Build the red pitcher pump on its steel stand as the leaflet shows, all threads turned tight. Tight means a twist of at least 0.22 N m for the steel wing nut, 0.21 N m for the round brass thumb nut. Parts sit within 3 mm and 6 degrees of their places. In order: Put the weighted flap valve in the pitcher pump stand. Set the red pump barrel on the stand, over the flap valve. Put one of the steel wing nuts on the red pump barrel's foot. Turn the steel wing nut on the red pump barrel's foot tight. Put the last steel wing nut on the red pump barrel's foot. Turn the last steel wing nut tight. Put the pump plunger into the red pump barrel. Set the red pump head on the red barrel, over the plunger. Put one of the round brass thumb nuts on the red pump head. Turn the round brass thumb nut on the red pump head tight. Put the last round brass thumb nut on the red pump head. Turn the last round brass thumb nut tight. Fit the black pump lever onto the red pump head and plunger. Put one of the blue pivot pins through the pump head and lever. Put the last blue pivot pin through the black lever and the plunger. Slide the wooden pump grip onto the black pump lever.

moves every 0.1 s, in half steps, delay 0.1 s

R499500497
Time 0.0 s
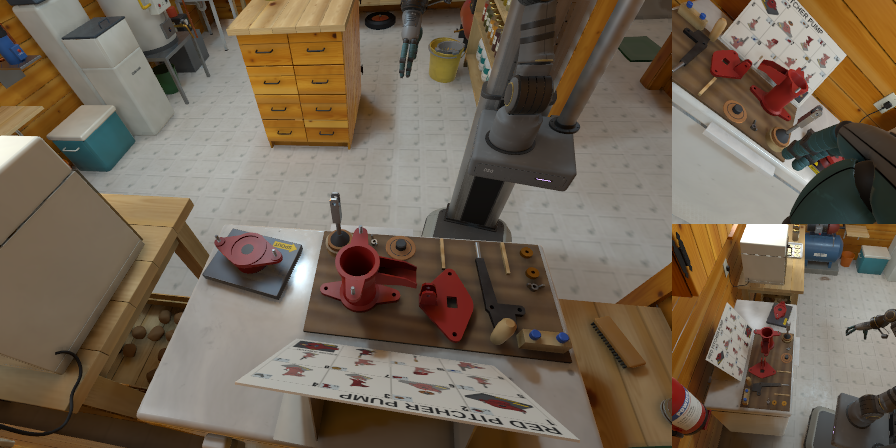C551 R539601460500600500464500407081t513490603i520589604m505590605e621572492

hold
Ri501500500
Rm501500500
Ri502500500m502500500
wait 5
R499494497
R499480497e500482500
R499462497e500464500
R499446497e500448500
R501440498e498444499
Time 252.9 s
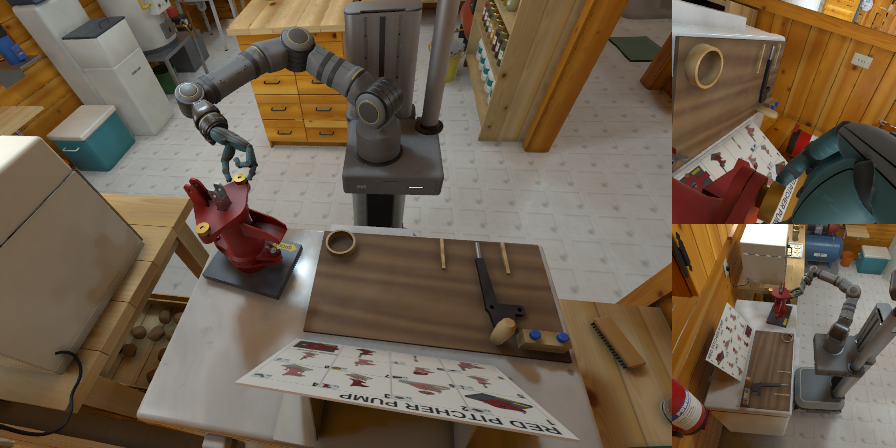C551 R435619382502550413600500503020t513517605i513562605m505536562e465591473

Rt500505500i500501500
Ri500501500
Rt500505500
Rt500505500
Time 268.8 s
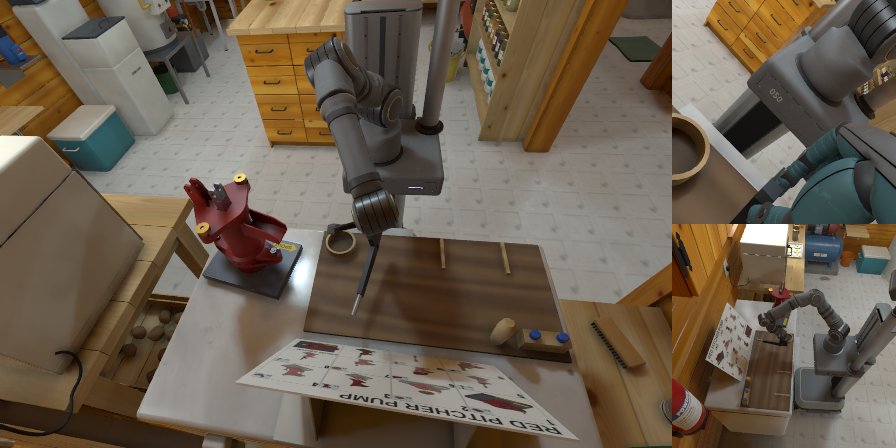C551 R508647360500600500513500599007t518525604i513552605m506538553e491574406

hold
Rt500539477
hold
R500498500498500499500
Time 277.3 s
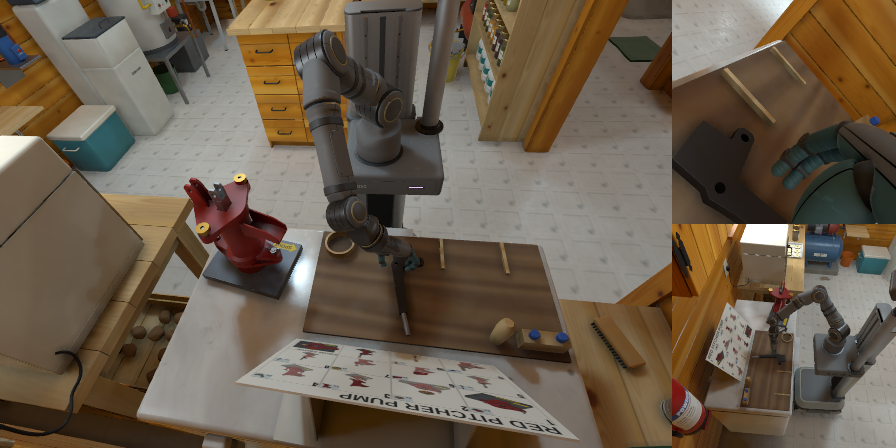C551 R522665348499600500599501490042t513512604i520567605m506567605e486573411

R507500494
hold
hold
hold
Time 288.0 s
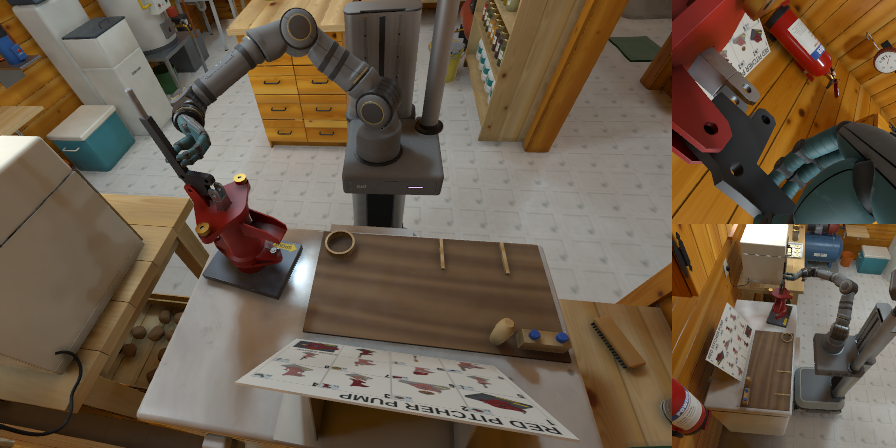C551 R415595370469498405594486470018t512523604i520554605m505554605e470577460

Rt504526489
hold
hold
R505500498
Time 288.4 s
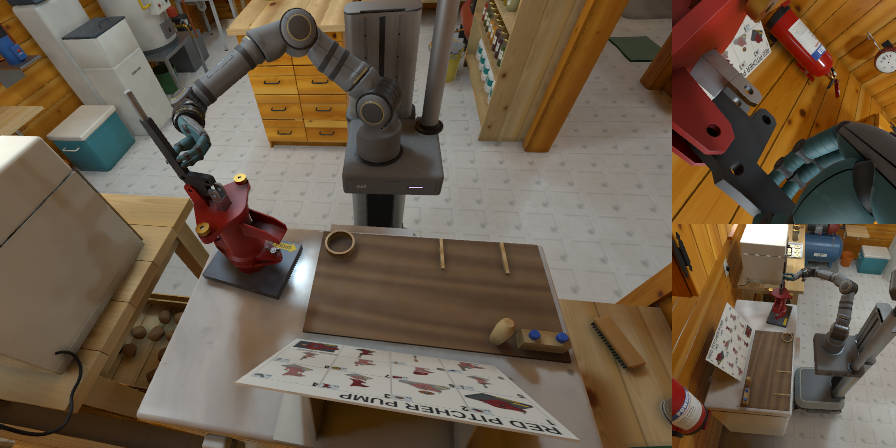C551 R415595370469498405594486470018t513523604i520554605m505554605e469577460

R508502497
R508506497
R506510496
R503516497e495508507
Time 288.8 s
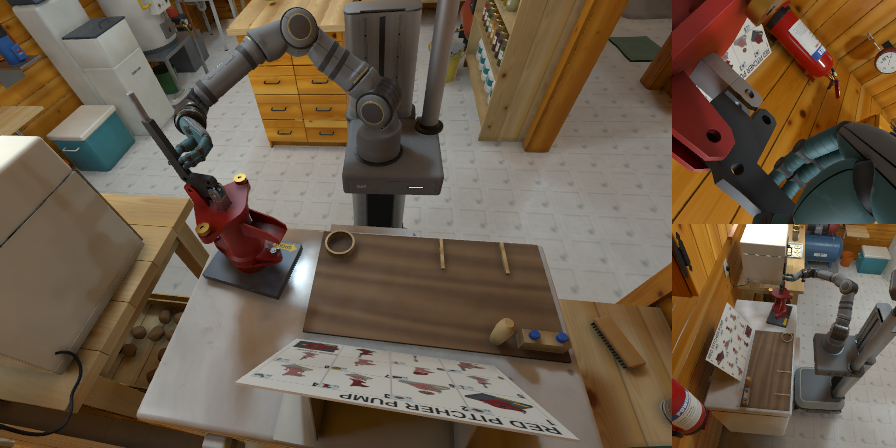C551 R416596369469498405594486470018t513523604i520554605m505554605e470576460

R503520497
R503520499
R504520500
R505520498502498501500
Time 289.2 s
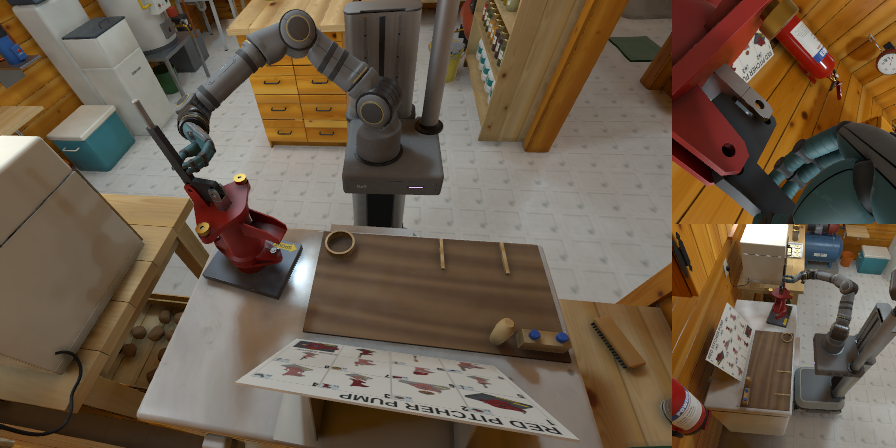C551 R416599369469498405594486470018t513523604i520554605m505554605e469578461

R503518497
hold
R501504498500498500500
hold
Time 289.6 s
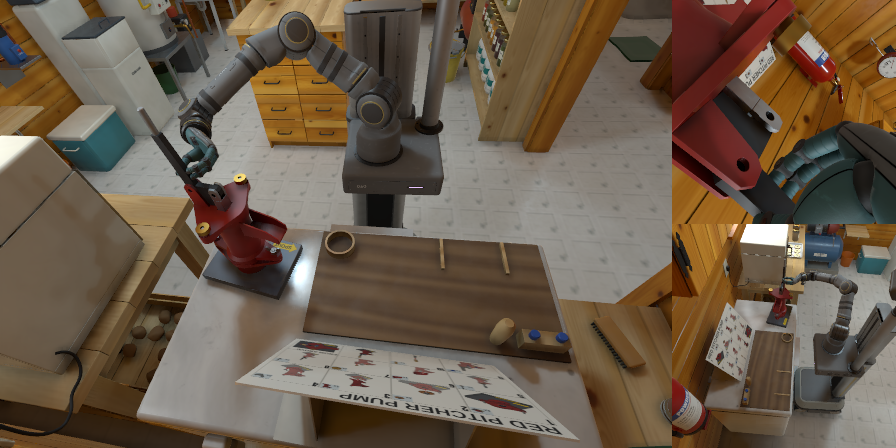C551 R416602369470499405595487470018t513523604i520554605m505554605e468579461

hold
hold
hold
Rt502515496i499492498m500492497
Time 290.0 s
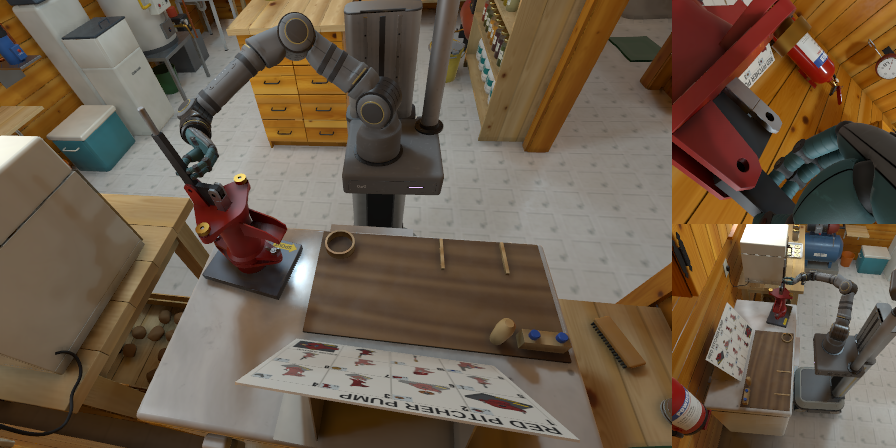C551 R416602369471499404595487471018t513523604i520554605m505554605e468579461

Rt500501500i500499500m500499500
Rt500499500i500501500m500501500
Rt500499500i500502500m500502500
Rt500499500i500502500m500502500
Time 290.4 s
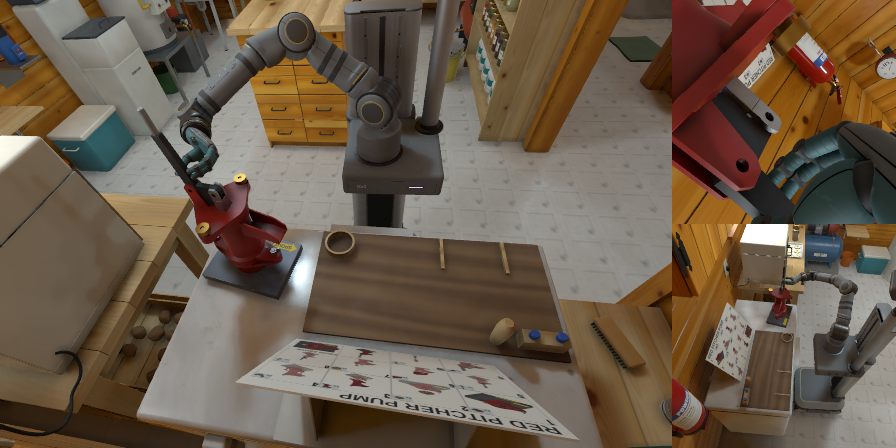C551 R416602369471499404595487471022t512521604i520556605m505556605e468579461

Rt500498500i500502500m500502500
Rt500493500i500507500m500508500
Rt500492500i500508500m500508500
hold
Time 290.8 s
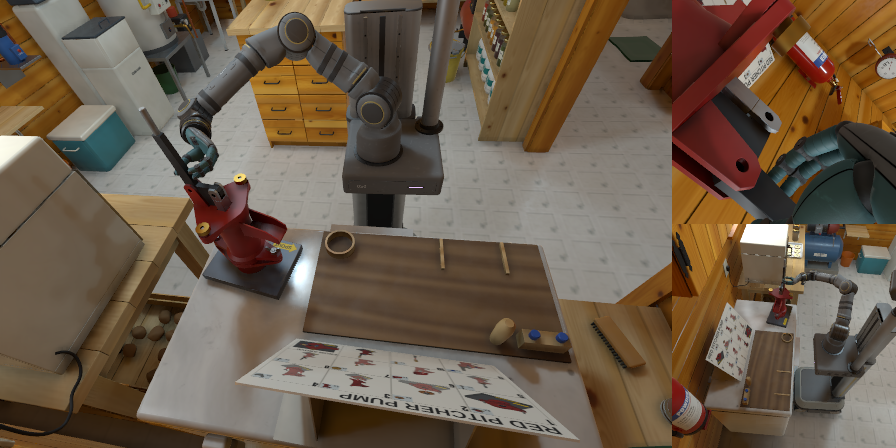C551 R416602369471499404595487471031t512517604i520561605m505561605e468579461

hold
Rm500501500
hold
R504500506
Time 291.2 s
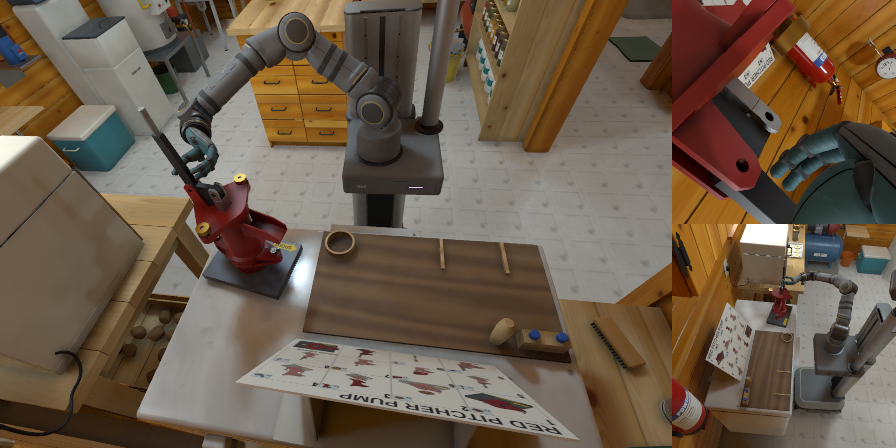C551 R416602369471499404595487471040t512513604i520565605m505565605e468579461

R509498522
R514496537
R518494549
R518494554
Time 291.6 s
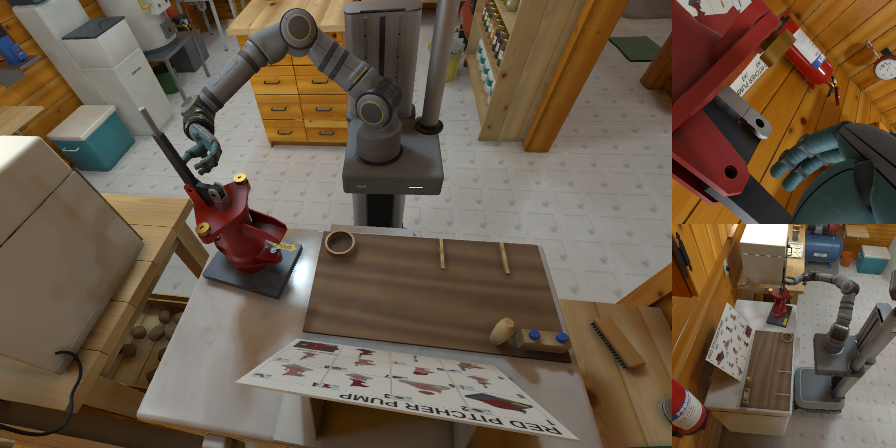C551 R418602373471499404595487471040t512513604i520565605m505565605e469578462

R517494551
R514496542e521490523
hold
hold
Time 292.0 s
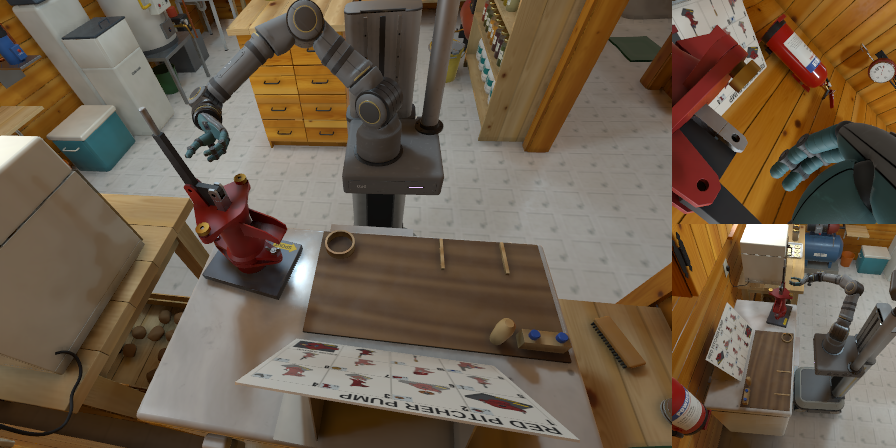C551 R420601381470499404595487471040t512513604i520565605m505565605e474574466

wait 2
Ri499501500
Rt500496501i498507501m499493498
Rt500487501i496515501m499481485
Rt500481500i495520499m499474469
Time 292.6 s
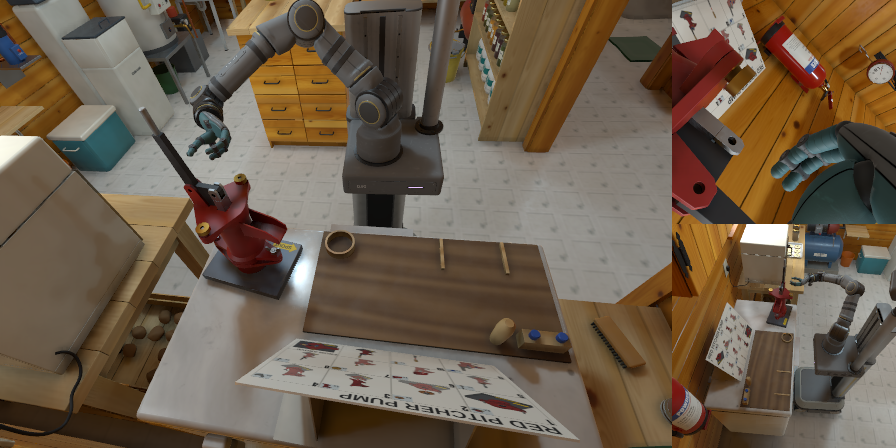C551 R421601382471499404595487471041t512512605i520567606m505564605e474575467

Rt501482498i495516497m500479465
Rt501488498m501490473
Ri498504499
Rm501500494
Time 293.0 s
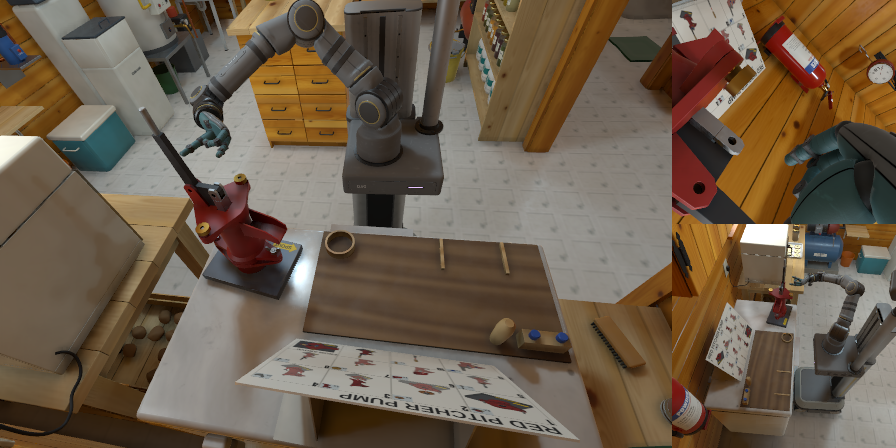C551 R421601382471499404595487471058t513492604i514587604m505537569e474575467

hold
Rm500500499
B500502500
B501511500
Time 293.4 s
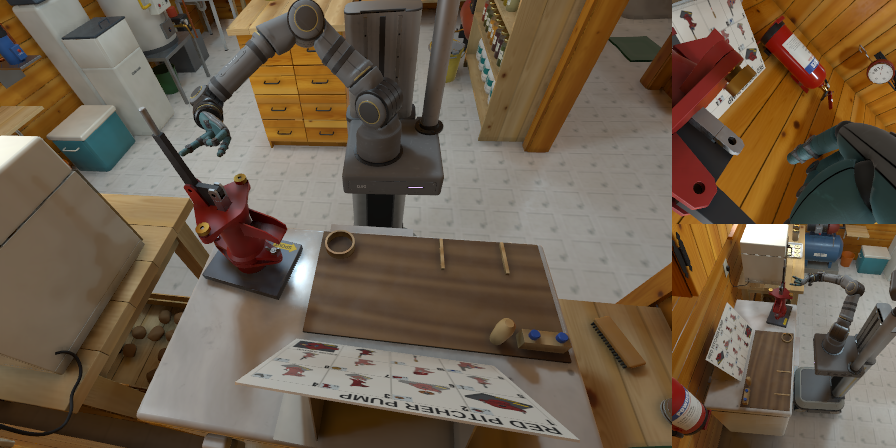C551 R421601382471499404595487471061t513489603i513589604m505537563e474575467

B502526499
B503541498
B503550497
B503552497
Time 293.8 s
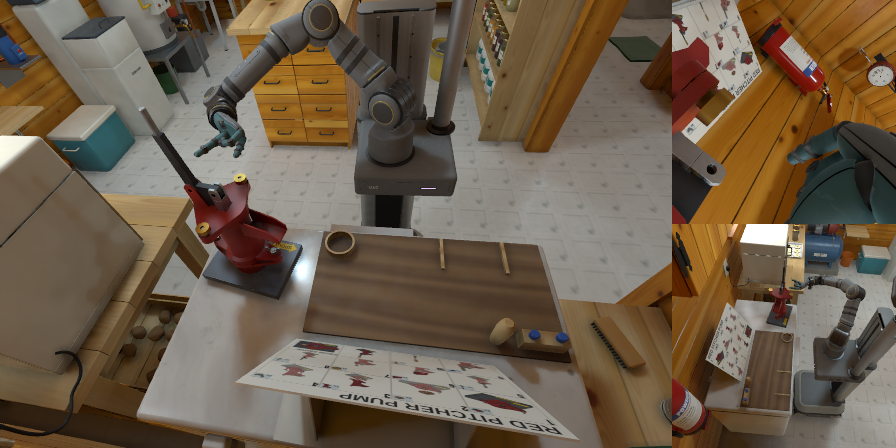C551 R432601380470499404595487471061t513489603i513589604m505537563e484574466

B503546498
R498500499 B502534499
B501517499
hold
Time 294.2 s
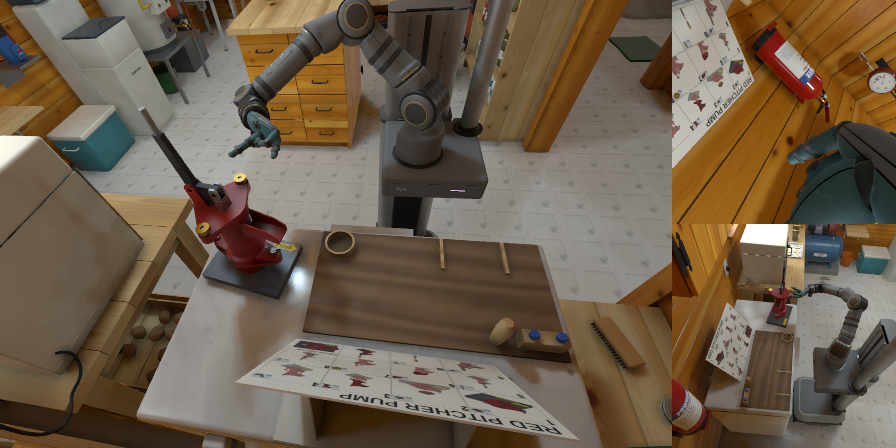C551 R450601378470499405595487470061t513489603i513589604m505537563e503575462

hold
hold
hold
hold
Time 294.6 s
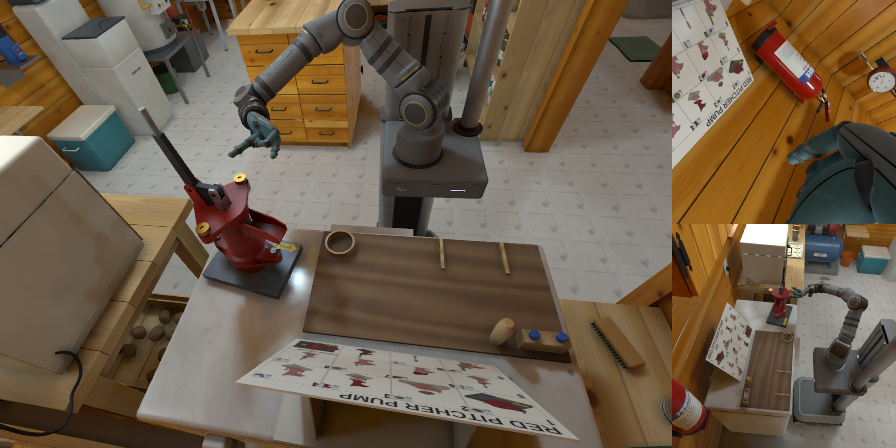C551 R449601378470499405595487470061t513489603i513589604m505537563e504575462

hold
hold
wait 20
R519506484501502496500t500504501i500496501
R541514466504504491500t500511501i500489501
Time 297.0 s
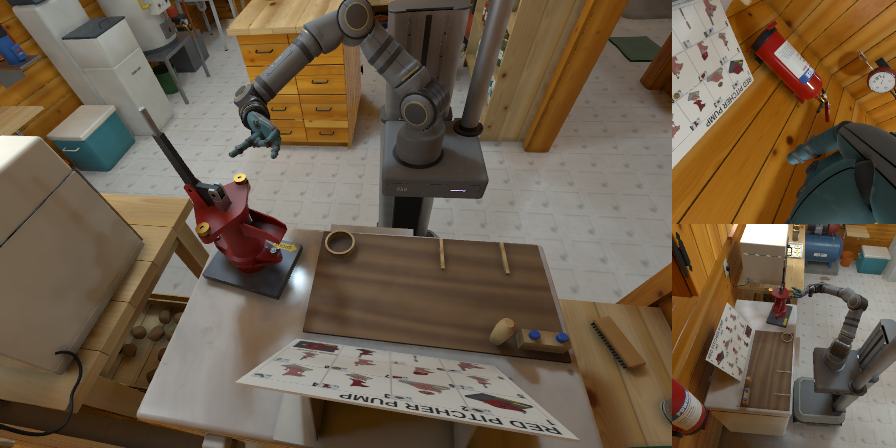C551 R449601378470499405595487470061t513489603i513589604m505537563e504574462

R576526441505508481500t499516501i499484501
R600536422508510473500t499513500i499486500
R620544408514512469500t500512500i500487500e545456476
R629548401516510468500t500513500i500487500e543460471
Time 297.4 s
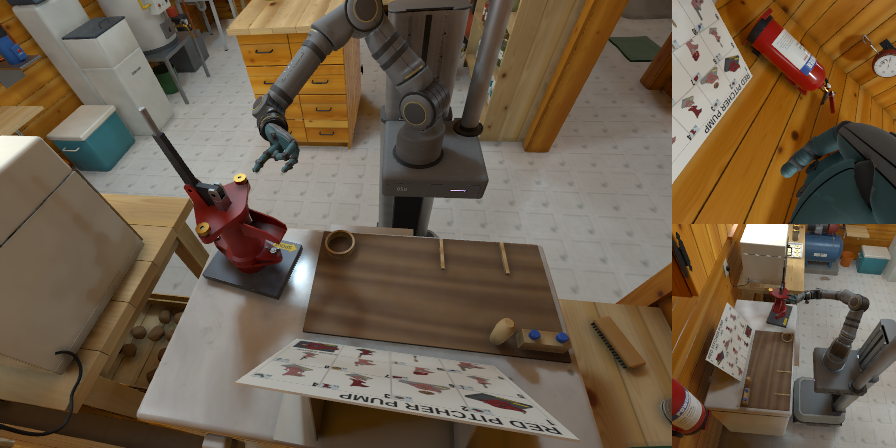C551 R461605368466505406591477465037t512505604i512572605m505537563e508570461

R634550401521508467500t500505500i500496500e539464464
R636550400523506468500t501513499i501489499m500500498e533468457
R639550403527506469500t500501500i500497500m499500500e530470454
R640552407528504470500t500503500m500500501
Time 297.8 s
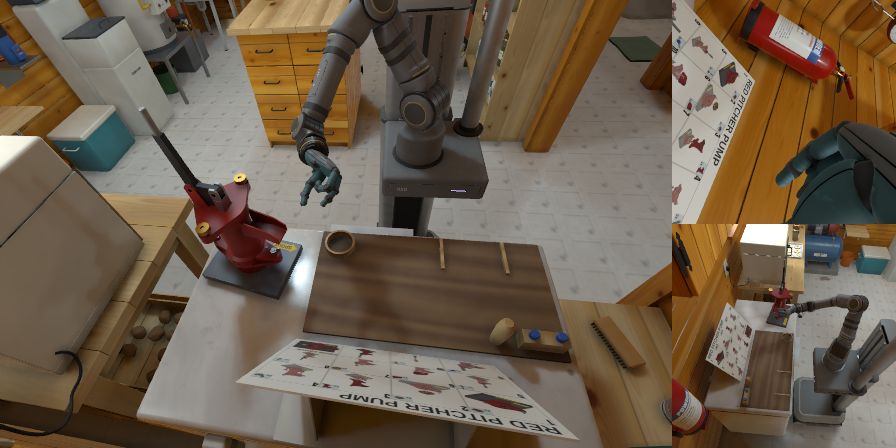C551 R483614352463522410584465458019t513517604i513561605m505537562e515564455

R640552412532502472500t500505499i500495499m500500501
R641552414534500472500t501516496i502484496m500500498
R644550418537500475500t500502500i500499500m500501500
R647550421539500476500t499496501i499506501m500500501
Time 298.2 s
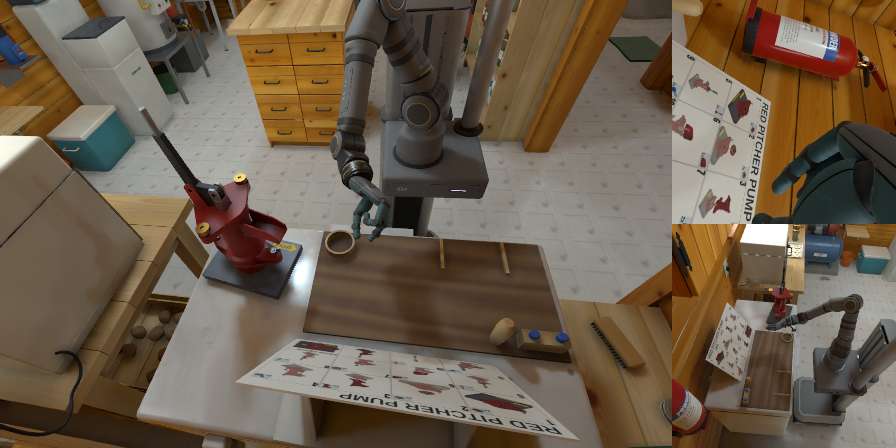C551 R507623337467543416577460450006t513525603i514551603m505536561e518560447

R650550426540498479500t499492502m500500501
R650548431543496482500i499505501
R651548433544494485500
R654548436546494485500
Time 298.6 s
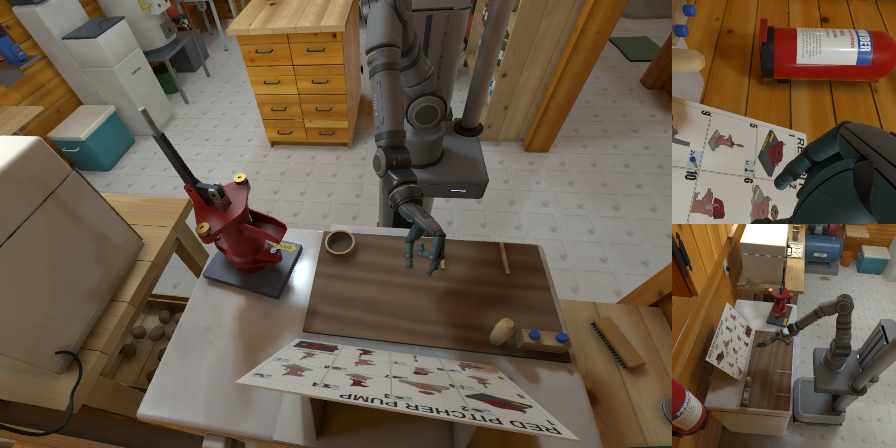C551 R531632325474565429573464441017t512519604i513560605m505537562e520559435

R657550440549492489500
R660550445550490491500
R662550450553488496500
R663552454554488499500
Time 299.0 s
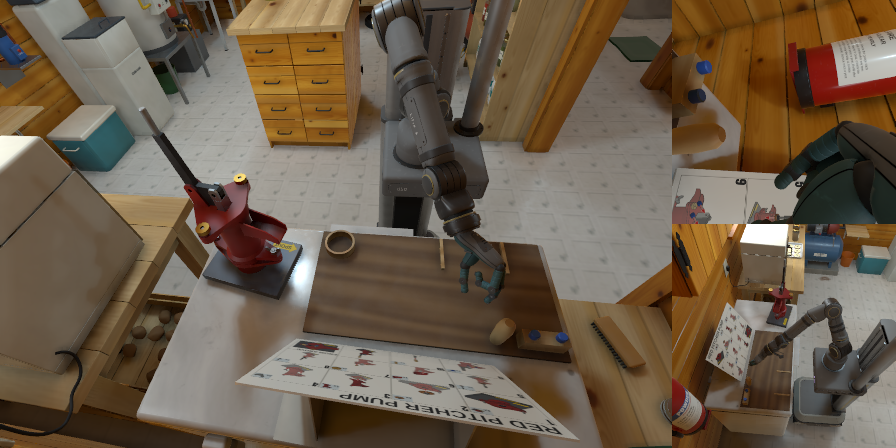C551 R557641316482584449573477436018t512518604i513561605m505537562e524561418

R650550458551488502500
R632548462544488502500
R596548468533490502500
R561546474521494501500
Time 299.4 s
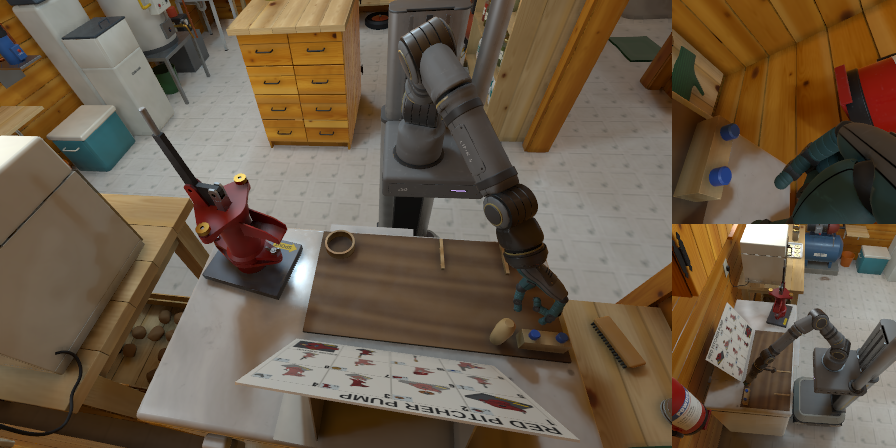C551 R581650309484595473578496437018t512518604i513561605m505537562e536568401

R530532483511496500500
hold
R503504499
hold
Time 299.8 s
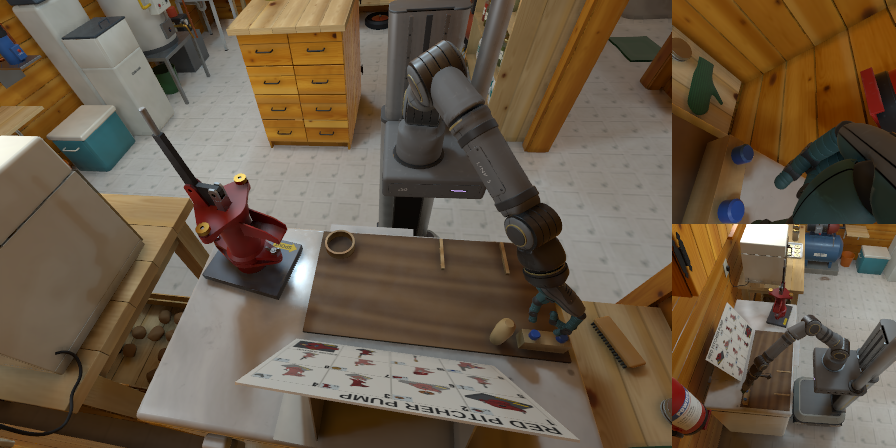C551 R587656307484597480579500439018t512518604i513561605m505537562e539575393

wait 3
R496498500
hold
hold
R497498501
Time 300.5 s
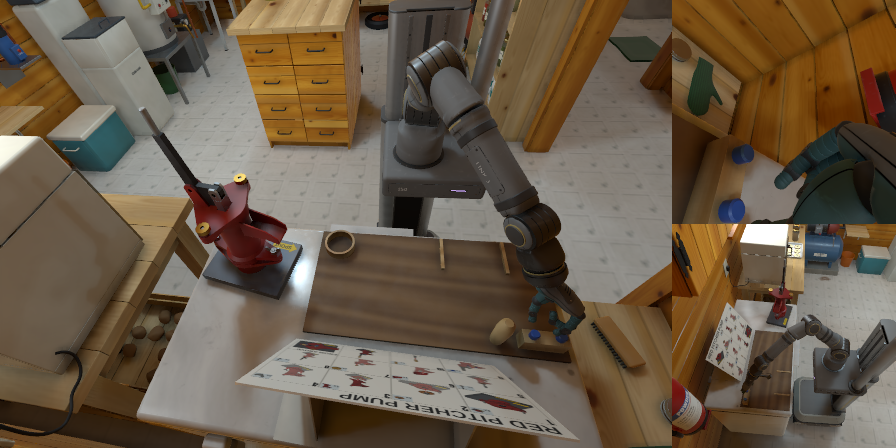C551 R586656307484597480579500439018t512518604i513561605m505537562e539575393

hold
hold
R498516499
R497532497
R497546497
